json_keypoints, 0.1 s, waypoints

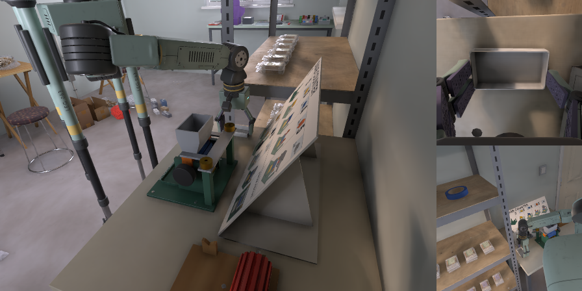R 577 276 21, -5 9 -99, 88 48 0, 91. Base. Camera 1125 -223 435, -67 51 -54, 63 77 -5
{"arm": {"points": [583.3, 265.1, 140.5, 528.5, 249.0, 21.1, 626.0, 302.9, 21.1]}, "base": [0.0, 0.0, 0.000]}

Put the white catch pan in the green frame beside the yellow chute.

{"arm": {"points": [566.6, 258.0, 162.6, 515.7, 236.7, 43.3, 602.8, 299.4, 43.2]}, "base": [-0.1, 0.2, 0.001]}
